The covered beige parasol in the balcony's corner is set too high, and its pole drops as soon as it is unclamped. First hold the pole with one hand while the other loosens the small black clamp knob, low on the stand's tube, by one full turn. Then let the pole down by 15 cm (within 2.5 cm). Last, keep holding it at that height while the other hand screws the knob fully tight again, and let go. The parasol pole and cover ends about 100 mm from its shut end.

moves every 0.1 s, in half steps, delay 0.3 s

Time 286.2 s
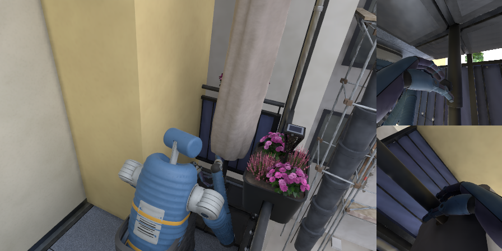C532 R602814652583497556444505583042t524511646i526568643m506568643r490569637e587872499 L583896660593484468509423563051t515494644i523428642m506428642r490428638e475858586

Li500505500m500505500r500505500
Li500505500m500505500r500505500
Li500505500m500505500r500505500
Li500505500m500505500r500505500
Lt500498500i500501499m500501499r500505500
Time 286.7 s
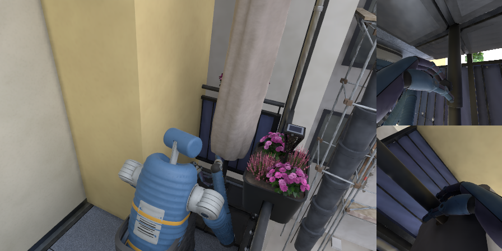C532 R602814652583497556444505583042t524511646i526568643m506568643r490569637e587872499 L583896660593484468508423563044t514495644i523436642m506436642r490435638e475858586

Lt501487502i499506498m500503498
Lt501474502i498512495m500506496
Lt502462500i497519492m500511495
L499492499511500494500
L501494499538500478500t502463500i497522492m500515495r500502500
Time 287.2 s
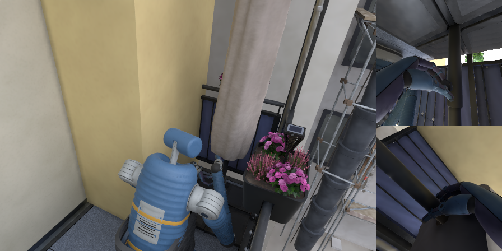C532 R602814652583497556444505583042t524511646i526568643m506568643r490569637e587872499 L583896660593484468509423563038t515491644i523439642m506438642r490443638e475858586

L501494499561500467500t501464500r500503500
L501492501571500463500t499463499i497522491
L503492500573500461500t497463499
L501492499573500461500
L501490499559500467500t495464499
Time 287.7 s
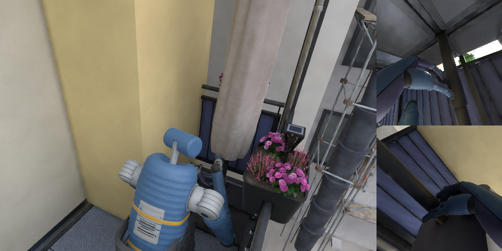C532 R602815652583497556444505583042t524511646i526568643m506568643r490569637e587872499 L583896660591481463495407537035t518489645i523439642m506439643r490445638e472861583

L501490496540500478500
L500490494529500484500
L500490494526500484500t493464499
L501492493525500485500
L503490494525500485500
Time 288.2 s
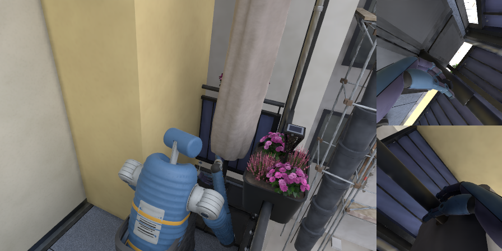C532 R602815652583497556444505583042t524511646i526568643m506568643r490569637e587872499 L583896661585481452472405488035t518488645i522438642m506438643r490446638e468866576

L501490493525500485500
L501490493525500485500
L501490493527500487500
L501490493527500487500t496467499i498525490m500515493
L501490493527500487500
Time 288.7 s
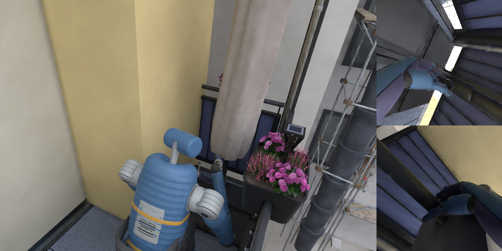C532 R602815652583497556444505583042t524511646i526568643m506568643r490569637e587872499 L583896661583482447461414468034t515487645i522437643m506438643r490446638e467868574

L503490491525500485500
L503490491525500485500
L503492491525500485500
L501490490525500485500
L501490490525500485500
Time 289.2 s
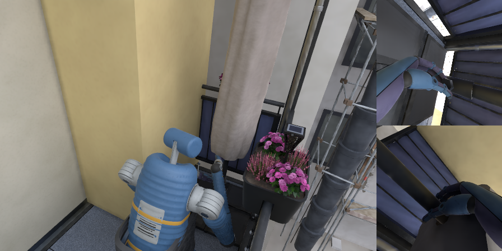C532 R602815652583497556444505583042t524511646i526568643m506568643r490569637e587872499 L583896661581485444452428450033t514486645i524437643m506438644r490446638e467869571

L501490490529500484500
L503490491545500476500t498468499i496526489m499517492
L501490490561502467500
L501490490570502462500
L503490489571500460500t503466499i497525490m500515493
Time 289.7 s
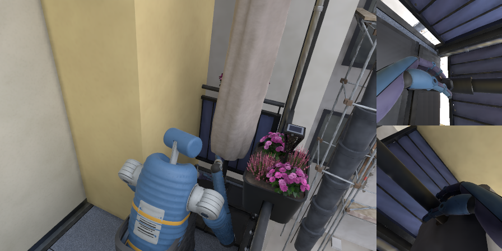C532 R602815652583497556444505583042t524511646i526568643m506568643r490569637e587872499 L583895661580489441445449434033t514485645i524437643m506437644r490446638e468869569

L501492487574500460500
L501492487574502460500
L501490487573502461500
L501492487573502461500t499468498i496527489
L501492484567502462500
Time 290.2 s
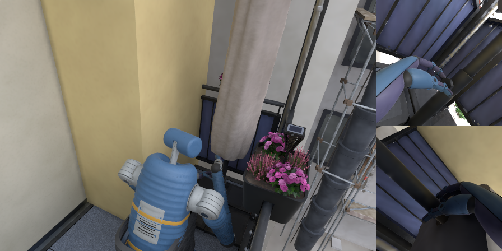C532 R602815652583497556444505583042t524511646i526568643m506568643r490569637e587872499 L583895661579504439439516422033t516483645i523434644m505436644r490446638e474867570

L501494484559502467500
L502494486549502475500
L501496487540502478500t499469499i498528489
L500496486535504481500
L501496484535504481500
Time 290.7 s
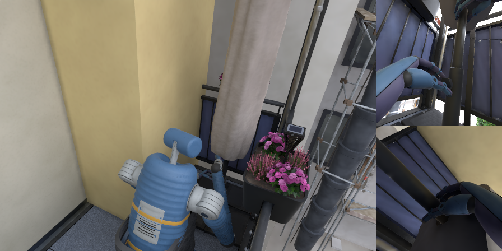C532 R602815652583497556444505583042t524511646i526568643m506568643r490569637e587872499 L583895661582515445452572449033t516483645i522434644m504436644r490446638e479861578

L501498484536502482500
L501498484536502482500
L501498487528504485500
L501498487
Lt498469499
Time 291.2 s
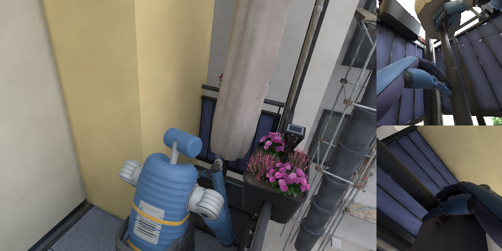C532 R602815652583497556444505583042t524511646i526568643m506568643r490569637e587872499 L583894661585519451466591476033t514483644i523434644m504435644r490446638e481855586

L501498484503502500500
hold
Lt496469499
R497494497500500500500 L497492497500500500500t501468499
hold
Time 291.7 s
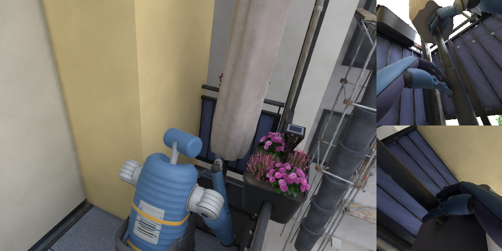C532 R602815652583497556444505583042t524511646i526568643m506568643r490569637e587872499 L583894661585519452469594483033t516483645i523434644m504436644r490446638e482853590

Lt501466499i497525490m501514494
R497488500t496533499
hold
Rt497531499i496477492 Lt501467499i498524491m501513495
R497490500t498514500i498489497m500494498r500497499 Lt500485501i499512497m501507498
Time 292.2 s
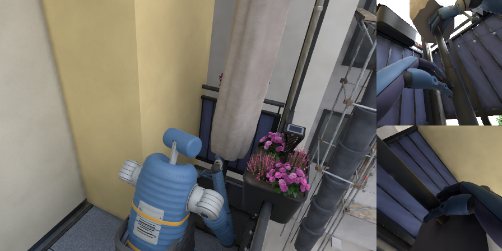C532 R602815651582497557444506582041t522513646i524569643m505568643r489569638e588872498 L583894662586519452469593482033t516485645i522436643m505438643r490446638e482852590

R497492500t500499499i501500500m500500501r500501500 L497494497t500501500i500501500m500501500
R497496500t500499500i501501500m500501500 Li499500500m499500500r500499500
R496500499r500501500 L494492497t500501500m500500499
R484506490t500501500i500501499m500501499r500501500 L485492505t500501500i500501499m500499499r500498500
R467508480t501500500i500501500m500501500r500502500 L471492513t500502500i500500499m500499499r500498500
R447506466t500495499i500505499m500505499r500506500 L458482515t500506499i500497498m500496499r500494500
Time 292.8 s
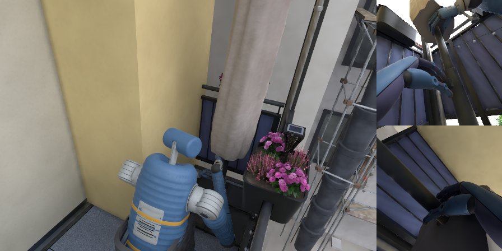C532 R602815651582497556444505582046t521509645i525570643m505570644r489571638e587872498 L583894661586519452469593482036t516485645i522433644m505436644r490446638e482852590

R430502455t497490498i499510499m500511498r500510500 L452468510t499509499i500491498m501489499r500489500
R421498450t495487497i499512499m501513499r500511500 L458444498t499511498i501489499m501487499r500482500
R421496450t495486497i499511500m501512500r501511499 L467424482t499512498i501490500m501488499r500479500
R432496455t497488500i499510500m500510500r501511499 L477416472t500511498i500491500m501490500r500483500
R448494464t499494500i499508500m500507500r500508500 L485420475t500511498i500490500m500490500r500486500
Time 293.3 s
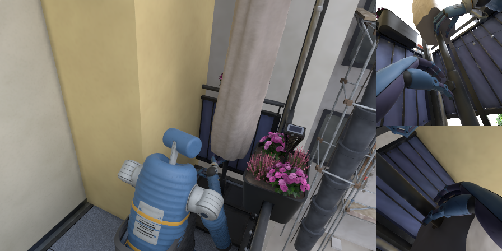C532 R592819645583498556444505583056t521505645i524577642m505576643r489577638e579877492 L575892664585520452469593483047t516491644i522428643m505430643r490438638e477856587

R470494480t499497499 L493440485m500493500r500491500
R486494492t499497500 L497470492t500503499
Rt499499500
Rt500501498 Lt500498500
R500494500
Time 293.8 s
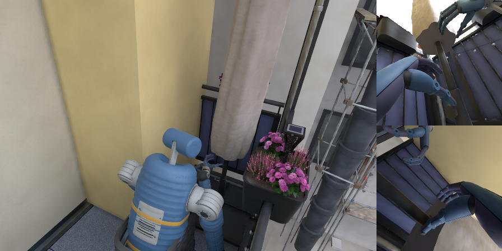C532 R577819634583497556444505583087t516490643i523592642m506592642r489592638e567881485 L569875659585520452469593483081t515508641i523412642m506412642r490412638e475866572

hold
hold
hold
hold
hold
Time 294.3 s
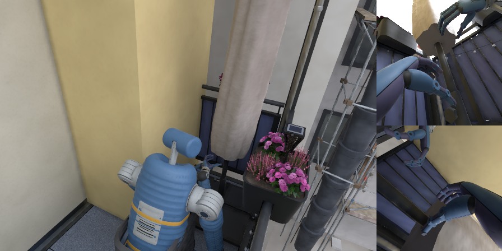C532 R576819634583497556444505583087t515490641i523593642m506592642r489593638e567881485 L569874658585519452469594483080t515506641i523411642m506411642r490410638e476866571

hold
hold
hold
hold
hold
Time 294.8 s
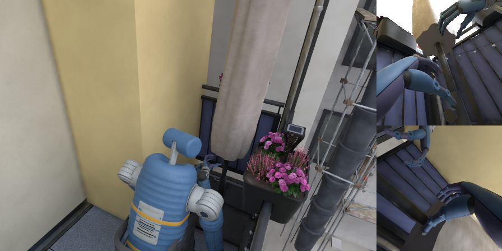C532 R576819634583497556444505583087t515491641i523593642m506592642r489593638e567881485 L569874658585519452469594483080t515506641i523411642m506411642r490410638e476866571

hold
